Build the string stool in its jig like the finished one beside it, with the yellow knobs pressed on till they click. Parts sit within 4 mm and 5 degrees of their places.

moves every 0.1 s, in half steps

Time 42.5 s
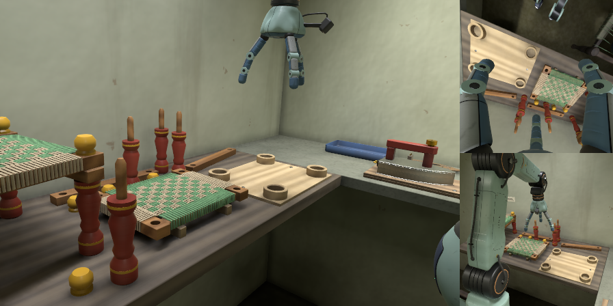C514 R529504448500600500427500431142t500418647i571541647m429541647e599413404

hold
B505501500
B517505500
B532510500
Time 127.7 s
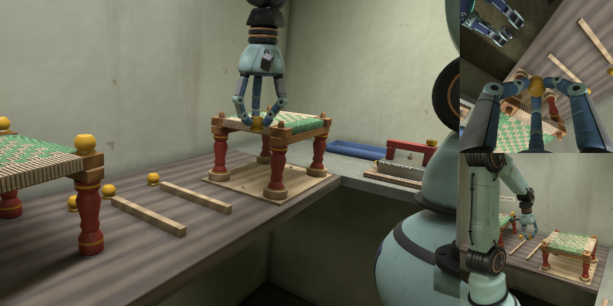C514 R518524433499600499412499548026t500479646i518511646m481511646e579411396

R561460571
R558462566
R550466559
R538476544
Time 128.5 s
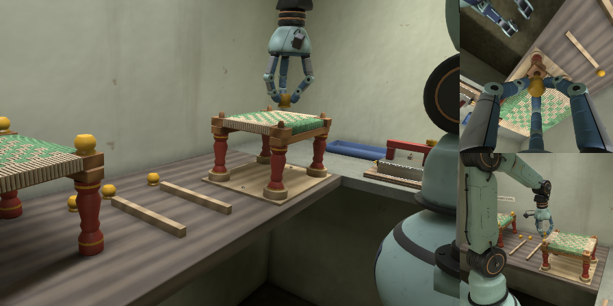C514 R534513452500600500412500548026t500479646i518511646m481511646e584409393

hold
hold
R500500500
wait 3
R500510502
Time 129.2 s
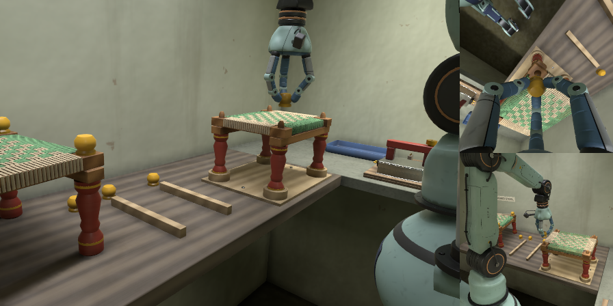C514 R535513452500600500412500548026t500479646i518511646m481511646e584409393

R498522504500500504500
R497534506497500506500
R497540506
R498536504500500502500
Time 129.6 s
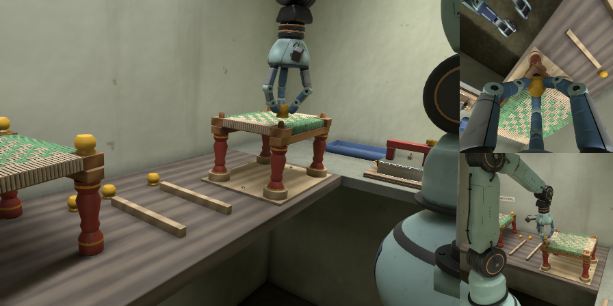C514 R534521453497600499412498548026t500479646i518511646m481511646e581410396

R498530500
R500522498
R500516500
R500510500
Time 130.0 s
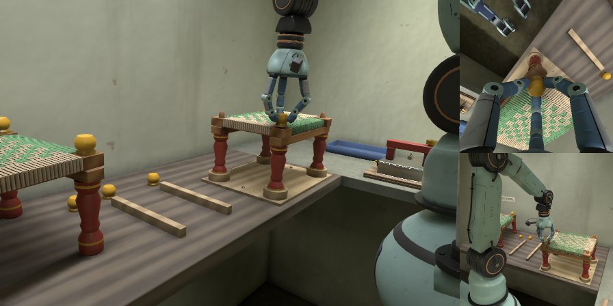C514 R534525453497600499412498548026t500479646i518511646m481511646e580411398

Rt500508498i489492495m512495495
R500502500
hold
hold
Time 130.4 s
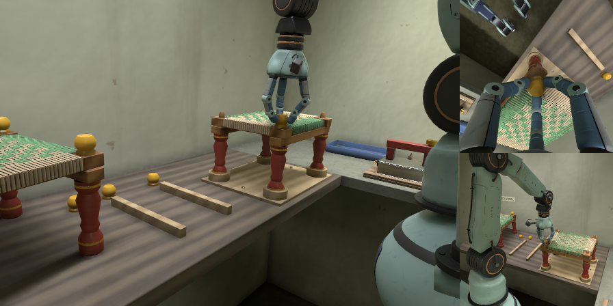C514 R534525453497600499412498548026t500479647i519510646m482511646e579411399

Rt500506498i491495496m508496497
Rt500502499i497498499m503498499
R500500500t500499500i501501500m499500500
Rt500497500i503501500m497501500
Rt500496500i503502500m496502500
hold
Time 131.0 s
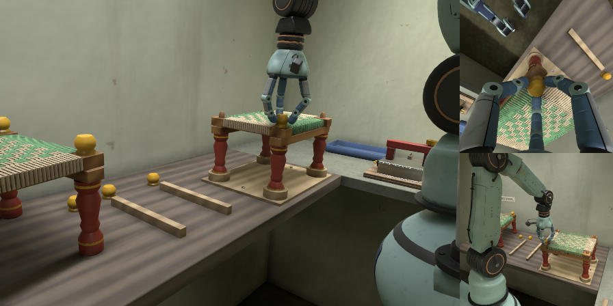C514 R534525453497600499412498548032t500476647i521511647m479513646e579411399

Rt500497500m499501500
Rm499500500
hold
R500492500500500498500
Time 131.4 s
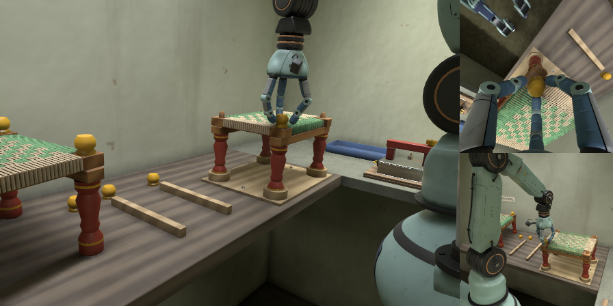C514 R534525453497600499412498548036t500474647i523512647m478513646e579411399

R500484500501500494500t500506500i495498500m504498500
R500480500503500494500
R498482500t500506500i495498500m504498500
Rt500505500i495497500m504497500
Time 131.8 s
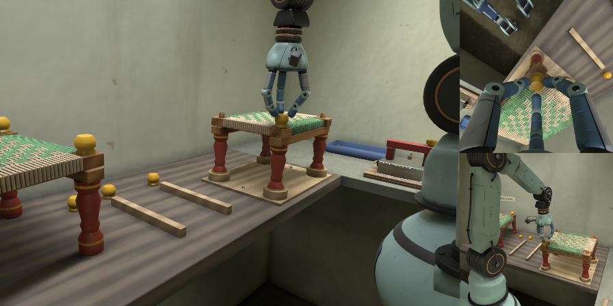C514 R534522453500600500412500548027t500479647i518511647m481512646e580411397

R500500500m504497500
R500506500t500504499i496497498m503498499
R500510498t500511495i487492493m513493494
R499508494t500500499i500500501m501499500
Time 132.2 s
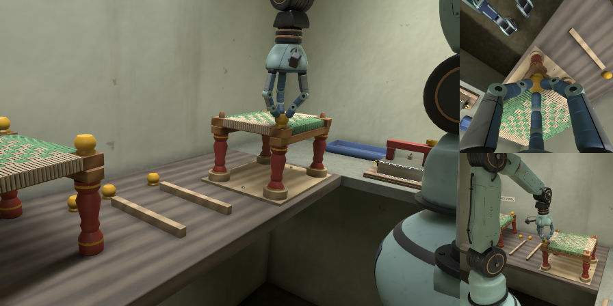C514 R534522453500600500412500548017t500485646i514508646m485508646e580411397

R499508492t500498500i501501501m500500501
R499514494t500498501i502500501
R498520498t500499501m501500501
R500524498498500500500t500503499i495497498m505498498
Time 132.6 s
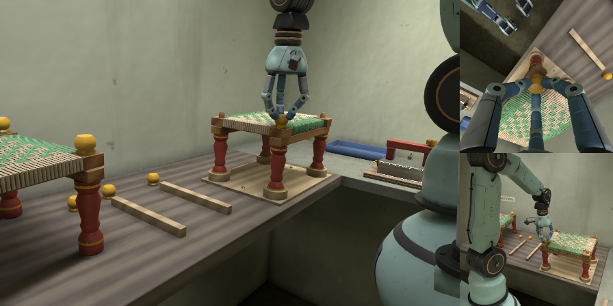C514 R533523453500600501412499548021t500482647i516509647m483509646e580411397

R500526498t500505498i492495497m508496497
R500526498
R500522498t500504499i494496498m506497499
R500510500t500501500i498499500m502499500
R502498500t500499500i501501500m499501500
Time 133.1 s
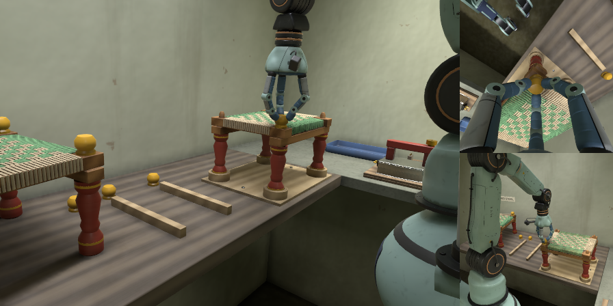C514 R533523453500600501412499548021t500482646i515509647m483510646e580411398

R502502502t500497500i503502500m497502500
R500508502t500495500i505503500m496503500
R500516502t500492501i507504500m493504501
R502518502t500492501i507504500m493504501
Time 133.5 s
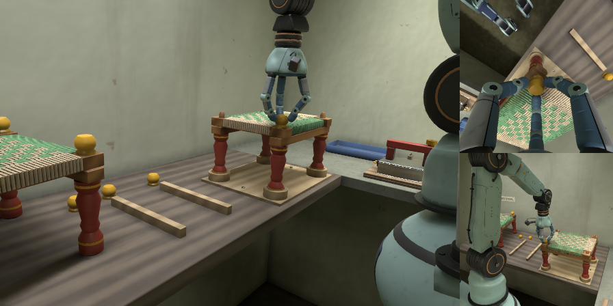C514 R534525453500600500412500548032t500476646i520512647m479512646e579411399

R502512502t500496500i504502500m496502500
Rt500499500i501500500m500499500
Rt500501500m502499500
Rt500505500i496497500m504498500
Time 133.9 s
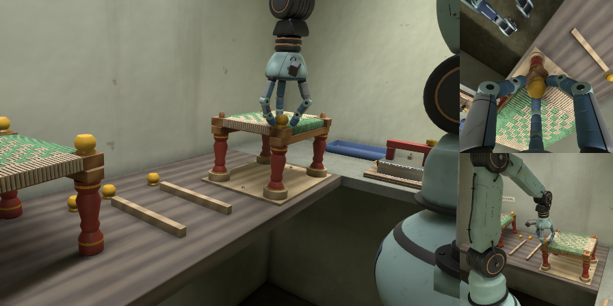C514 R534526453500600500412500548038t500473647i523514647m476513647e578411399

Rt500505500i496497500m504498500
Rt500505500i496497500m504498500
Rt500504499i496498499m504498499
Rt500513494i484491492m515491492
